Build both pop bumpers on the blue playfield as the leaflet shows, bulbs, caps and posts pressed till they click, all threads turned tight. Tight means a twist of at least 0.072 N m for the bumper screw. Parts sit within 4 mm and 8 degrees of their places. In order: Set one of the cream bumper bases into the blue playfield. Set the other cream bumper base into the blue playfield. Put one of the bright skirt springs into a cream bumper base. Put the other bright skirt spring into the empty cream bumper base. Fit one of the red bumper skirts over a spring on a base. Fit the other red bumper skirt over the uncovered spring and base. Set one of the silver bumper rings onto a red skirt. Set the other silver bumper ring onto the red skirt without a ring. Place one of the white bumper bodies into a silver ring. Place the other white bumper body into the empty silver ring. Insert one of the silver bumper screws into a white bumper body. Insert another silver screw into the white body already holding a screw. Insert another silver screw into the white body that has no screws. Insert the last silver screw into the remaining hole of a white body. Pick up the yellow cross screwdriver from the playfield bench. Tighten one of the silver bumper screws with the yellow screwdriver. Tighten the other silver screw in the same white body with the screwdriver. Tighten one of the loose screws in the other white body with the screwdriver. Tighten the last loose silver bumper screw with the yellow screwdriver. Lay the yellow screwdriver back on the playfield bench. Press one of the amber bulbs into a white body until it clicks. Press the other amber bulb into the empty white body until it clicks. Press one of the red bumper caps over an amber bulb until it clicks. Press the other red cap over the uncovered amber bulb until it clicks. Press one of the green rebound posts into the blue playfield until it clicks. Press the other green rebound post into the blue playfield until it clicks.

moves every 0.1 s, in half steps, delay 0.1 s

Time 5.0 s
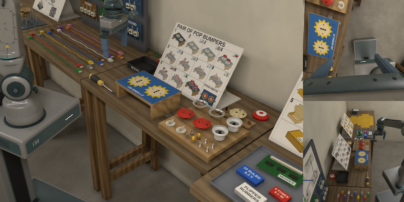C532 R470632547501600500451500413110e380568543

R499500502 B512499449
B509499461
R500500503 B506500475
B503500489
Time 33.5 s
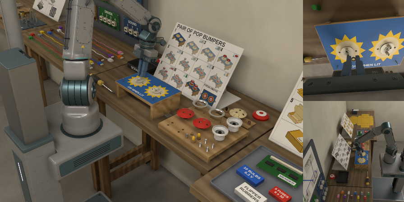C532 R490684600484597484566498425010e441575567

R494512508
R499504502
hold
hold
R500504500
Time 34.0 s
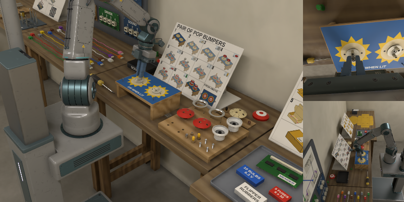C532 R488686602483597484566499425010e441576570

R497510500
R497514500
R500516500
R500512500
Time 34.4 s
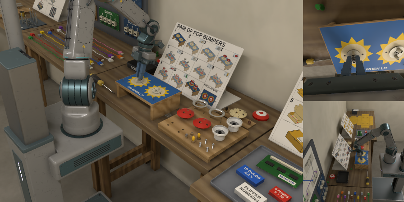C532 R488688602483597484566499425010e441577571

R500508500
R502504501503500497500
R504502501506500492500
R503502500510500488500
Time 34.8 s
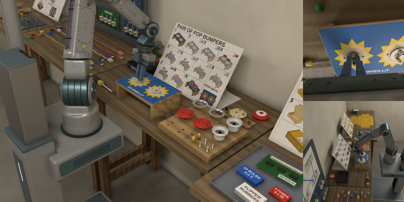C532 R488690602484598485566499425010e441577572

R500502500515500482500
R498502499518500479500
R498502499517500480500e482482456
R500502500510500488500
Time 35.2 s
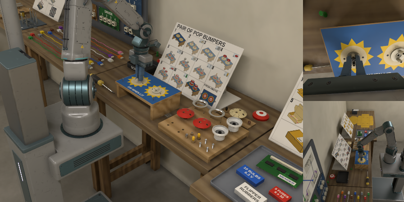C532 R488690602498600497566499425010e438573563

R500502500
hold
hold
R500500500
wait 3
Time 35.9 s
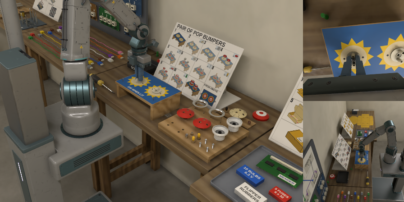C532 R488690602501600500566499425010e437572560

R500500500500500500510
hold
hold
hold
R500494500
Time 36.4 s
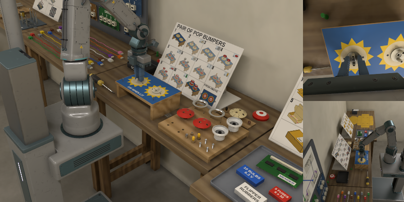C532 R488690602501600500566499425020e437572560

R501480498
R505472491
R513478475
R525488458
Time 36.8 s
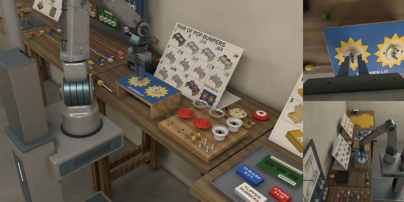C532 R489686600501600500566499425020e437571556

R537496434
R546500418
R549502411
R549500411
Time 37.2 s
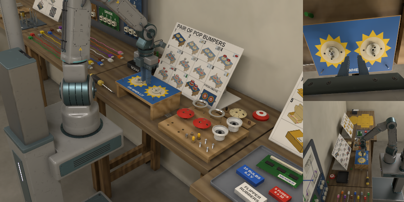C532 R496685588501600500566499425020e440569549

R549500413
R551500412499500502500
R551500412
R551500412500500500500
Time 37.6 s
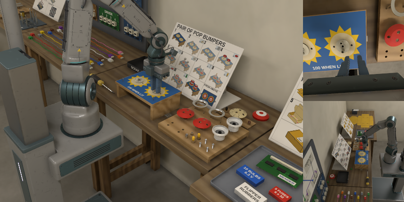C532 R509685566500600499566499425020e444569545

R551500412e524506515
R551500412e530508523
R549500413
R551500412
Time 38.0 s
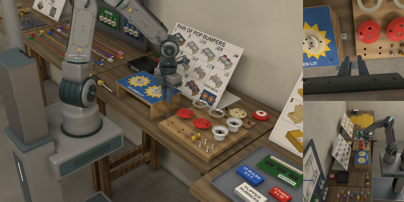C532 R519685546500600500566499425020e450570547

R552500410
R551502412
R549508413
R544522422
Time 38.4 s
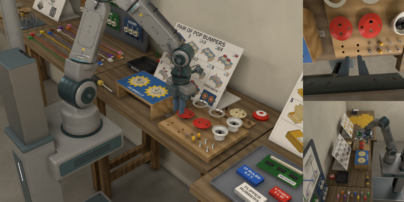C532 R529685529500600499566500425020e461573550

R535546443500500497500
R522558464
R510552482498500499500e545526509
R502536494
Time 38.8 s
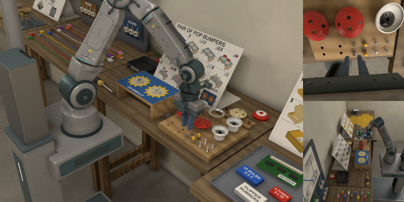C532 R537695515500600499566499425020e476579550

R499516502
hold
hold
hold
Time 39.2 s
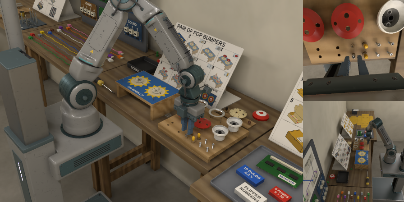C532 R537699515501600499566499425020e480582551

R500508500
R501516498
R501520498
R500518500
hold
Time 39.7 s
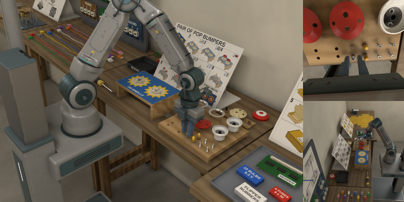C532 R537701515501600499566499425020e482583551

hold
R500500500
R500500500500500500487
hold
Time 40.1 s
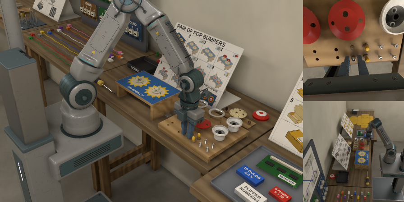C532 R537703515501600499566499425020e482583551

hold
hold
R500492500
R500476500
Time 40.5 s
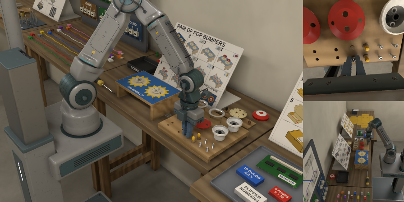C532 R537703515501600499566499425010e482583551

R496452505
R493428515499500502500
R483424536497500503500
R473438561495500506500e432474516
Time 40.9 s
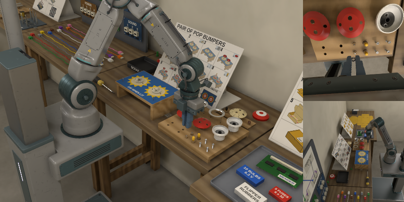C532 R536690517500600498566498425010e475579550

R463460581495500509500e438482524
R458482590495500509500
R455496593492500509500
R457500595492500509500
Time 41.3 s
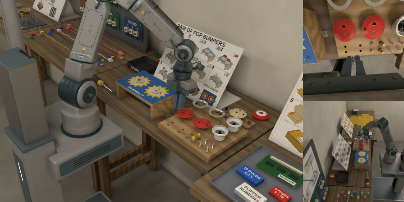C532 R528683535495600494566499425010e461574554

R457500597494500508500
R457500595494500508500e469502531
R457500595495500509500e472506536
R457500597495500509500
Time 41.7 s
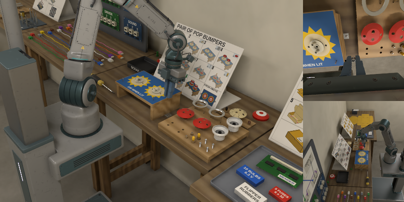C532 R518683556489599489566498425010e453574560

R460500591494500508500
R463498581494500508500
R473504563
R485514537499500504500
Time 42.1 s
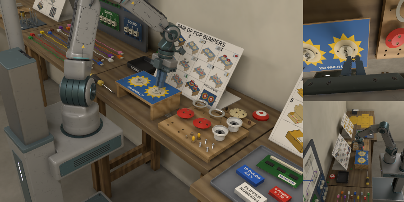C532 R510683575484597484566498425010e448576567

R493516515
R499510504
hold
hold
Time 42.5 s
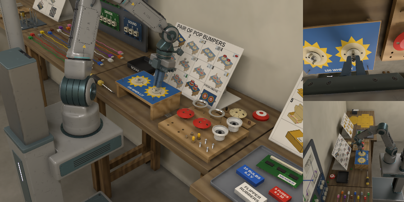C532 R508686579483597484566499425010e448578571

hold
R498504499
R498508499
R500514497
R501516498
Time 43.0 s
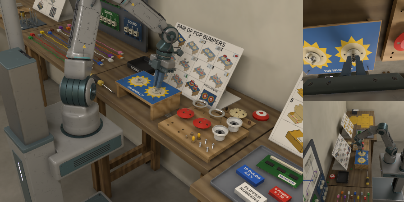C532 R508687579483597484566499425010e449578571

R500512500
R500508500
R502504501501500496500
R502502501505500494500
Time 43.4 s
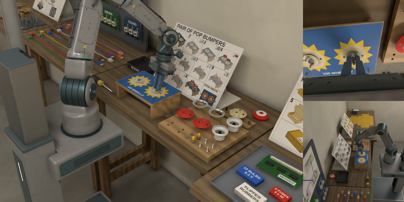C532 R508689579483597484566499425010e450579572

R500502500510500488500
R501502498515500482500e478478461
R500502500518500479500
R499502502518500481500
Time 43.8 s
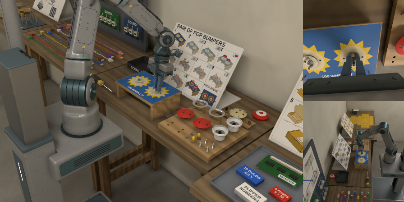C532 R509690579492599491566499425010e447576567

R498502499512500489500
R498500499504500495500
R500502500
hold
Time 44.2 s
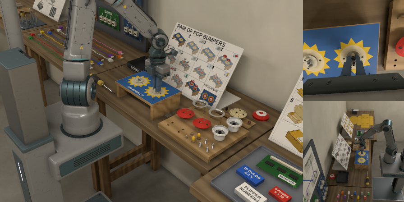C532 R508690579501600500566499425010e444573559

hold
R500500500
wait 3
R500500500500500500510
hold
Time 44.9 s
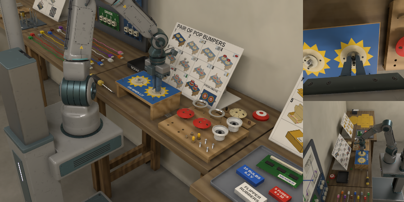C532 R508690579501600500566499425010e444573559

hold
hold
R501494498
R501480498
R505472494
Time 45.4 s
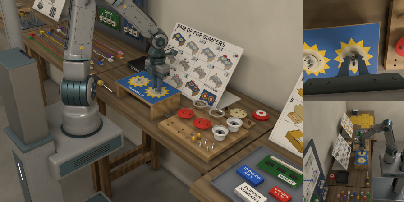C532 R508689579501600500566499425020e444572559

R517478483
R533488467
R551496449
R561500437500500500540
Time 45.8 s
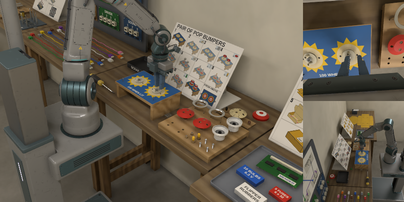C532 R512685575501600500566499425020e445571556

R568500432500500500540
R569500430500500500540
R569500430e553520521
R563508435498500499500
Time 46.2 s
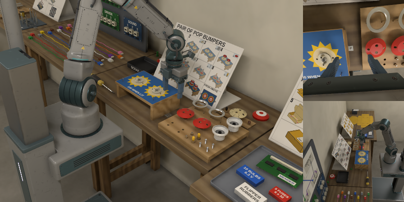C532 R526685560501600500566499425080e454574559

R551526449
R535540464
R518542481
R505532494
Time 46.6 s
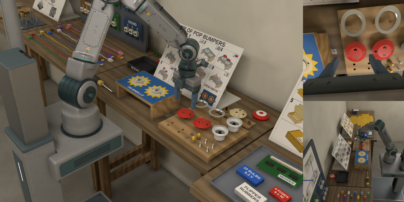C532 R537690548500600499566499425080e467579563

R500516500
hold
hold
R500510500
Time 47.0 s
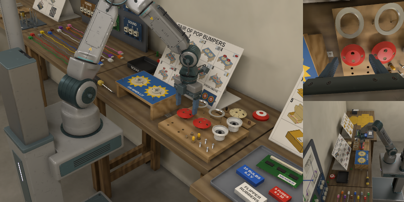C532 R538694548501600499566499425080e470581564

R500522500
R500526500
R500522500
R499514502
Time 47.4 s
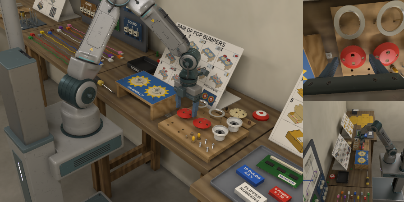C532 R538698548501600499566499425080e472582565

hold
R500500500
R500498500501500498486
hold
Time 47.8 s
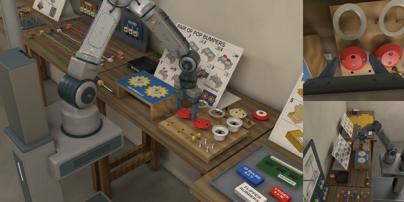C532 R538700548501600499566499425080e473583565

R500500500
hold
R500498500
R500486500
R500468500
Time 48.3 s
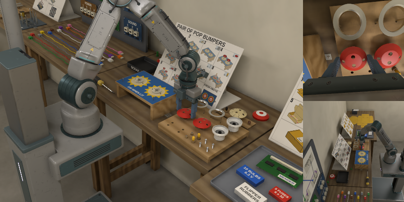C532 R538700548501600499566499425070e473583564

R499440502
R495422503e455474483
R480422517500500503500
R465434536
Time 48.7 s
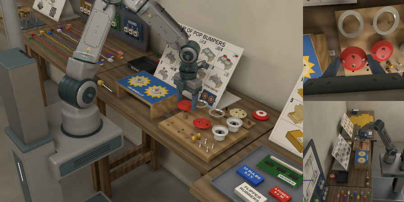C532 R538688548502600499566498425070e465578561

R449460554
R435484568
R430496574
R430500574e453486478
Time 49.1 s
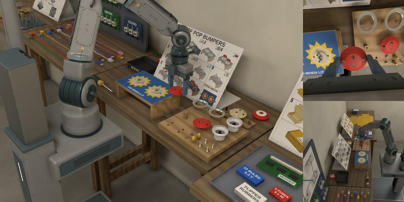C532 R527678560501600500566499425070e452573555

R431500573
R431500575
R430500574499500502500
R431500573
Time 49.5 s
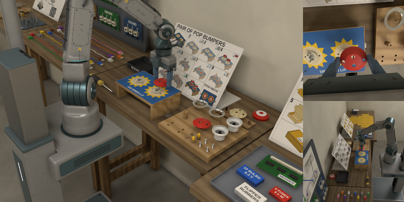C532 R512678576501600500566499425070e443570550

R430502574500500500500
R431500573
R438500568e479502509
R449500557e481504516
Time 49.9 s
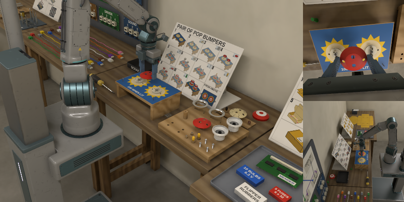C532 R497678592501600499566499425070e439569548

R466508537
R483516517
R495514506
hold
